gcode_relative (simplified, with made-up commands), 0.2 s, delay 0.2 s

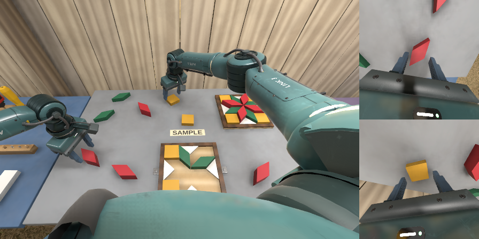R 665 -273 47, 21 3 -98, -16 99 0, 69. L 498 136 62, 1 1 -100, -76 65 0, 53. Base. Head -26 48. Camera 100 -35 542, 60 -30 -74, -44 -90 0

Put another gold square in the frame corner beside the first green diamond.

T1 G91 G1 X0.4 Y-1.3 Z-12.0 A-0.2 B-0.5 C0.5 S68.9
